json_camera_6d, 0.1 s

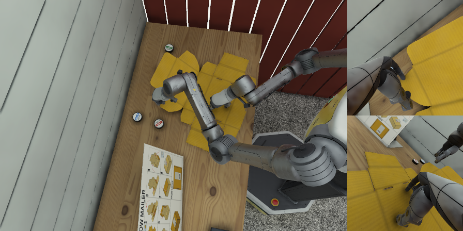R 228 -33 1451, 7 33 94, -98 21 -1, 48, tips 12 7 133, 16 96 135, 6 47 80, -11 44 72. L -32 -75 1394, 31 35 88, 93 8 -36, 20, tips 15 -22 122, 18 -71 120, 7 -47 80, -11 -43 72. Base. Camera 1388, -7 -33 -94
{"right": {"position": [0.228, -0.033, 1.451], "rotation": [0.202, 0.921, -0.334, -0.977, 0.213, -0.006], "gripper": 0.048, "thumb": [0.012, 0.007, 0.133], "index": [0.016, 0.096, 0.135], "middle": [0.006, 0.047, 0.080], "ring": [-0.011, 0.044, 0.072]}, "left": {"position": [-0.032, -0.075, 1.394], "rotation": [0.196, -0.932, 0.304, 0.930, 0.078, -0.360], "gripper": 0.020, "thumb": [0.015, -0.022, 0.122], "index": [0.018, -0.071, 0.120], "middle": [0.007, -0.047, 0.080], "ring": [-0.011, -0.043, 0.072]}, "base": [0.000, 0.000, 0.000]}

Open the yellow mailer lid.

{"right": {"position": [0.230, -0.031, 1.461], "rotation": [0.198, 0.921, -0.335, -0.978, 0.210, -0.001], "gripper": 0.033, "thumb": [0.013, 0.014, 0.133], "index": [0.016, 0.092, 0.135], "middle": [0.006, 0.047, 0.080], "ring": [-0.011, 0.044, 0.071]}, "left": {"position": [-0.046, -0.084, 1.393], "rotation": [0.201, -0.930, 0.307, 0.926, 0.077, -0.371], "gripper": 0.019, "thumb": [0.015, -0.022, 0.122], "index": [0.018, -0.071, 0.121], "middle": [0.007, -0.047, 0.081], "ring": [-0.011, -0.043, 0.072]}, "base": [0.000, 0.000, -0.001]}
